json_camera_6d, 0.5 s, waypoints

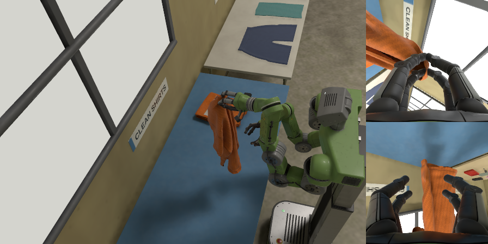R 401 95 1809, -67 63 39, 29 71 -65, 70, tips 18 -44 147, 18 42 147, -18 42 147, -18 -42 147. L 181 -101 1409, -69 -16 71, -58 -47 -67, 0, tips 18 3 146, 18 -6 148, -18 -6 145, -18 5 145. Base. Camera 2710, -13 -64 -76
{"right": {"position": [0.401, 0.095, 1.809], "rotation": [0.688, 0.319, 0.652, 0.288, 0.705, -0.648], "gripper": 0.070, "thumb": [0.018, -0.044, 0.147], "index": [0.018, 0.042, 0.147], "middle": [-0.018, 0.042, 0.147], "ring": [-0.018, -0.042, 0.147]}, "left": {"position": [0.181, -0.101, 1.409], "rotation": [-0.442, 0.867, -0.230, -0.576, -0.471, -0.668], "gripper": 0.000, "thumb": [0.018, 0.003, 0.146], "index": [0.018, -0.006, 0.148], "middle": [-0.018, -0.006, 0.145], "ring": [-0.018, 0.005, 0.145]}, "base": [0.000, 0.000, 0.000]}

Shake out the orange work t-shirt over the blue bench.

{"right": {"position": [0.401, 0.095, 1.809], "rotation": [0.689, 0.319, 0.651, 0.287, 0.705, -0.649], "gripper": 0.070, "thumb": [0.018, -0.043, 0.147], "index": [0.018, 0.043, 0.146], "middle": [-0.018, 0.043, 0.146], "ring": [-0.018, -0.043, 0.146]}, "left": {"position": [0.180, -0.101, 1.410], "rotation": [-0.442, 0.868, -0.228, -0.576, -0.470, -0.669], "gripper": 0.000, "thumb": [0.018, -0.030, 0.122], "index": [0.018, 0.043, 0.106], "middle": [-0.018, 0.036, 0.111], "ring": [-0.018, -0.036, 0.111]}, "base": [0.000, 0.000, 0.000]}
